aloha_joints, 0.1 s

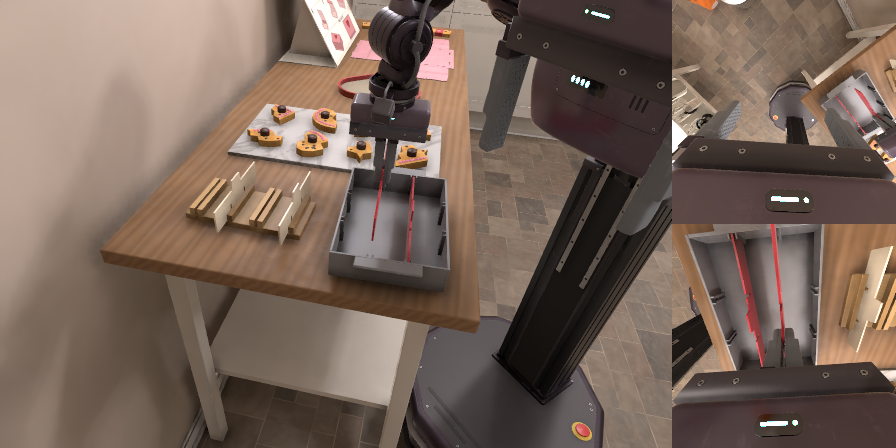R joints 123 44 -117 127 -74 17 121, 383 -165 117, 0 0 -100, 75 -67 0, 3. L joints 148 20 -128 88 -84 53 142, 489 152 330, 0 0 -100, 0 -100 0, 110. Torso joints 701. Base. Camera 777 298 493, -44 -65 -63, -85 53 4
[2.584, 0.354, -2.235, 1.532, -1.463, 0.924, 2.470, 1.00, 2.150, 0.771, -2.037, 2.212, -1.294, 0.296, 2.115, 0.02, 0.701, 0.000, 0.000, 0.000]

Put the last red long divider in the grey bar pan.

[2.584, 0.353, -2.236, 1.531, -1.463, 0.924, 2.469, 1.00, 2.131, 0.768, -2.046, 2.208, -1.283, 0.273, 2.114, 0.00, 0.701, 0.000, 0.000, 0.000]
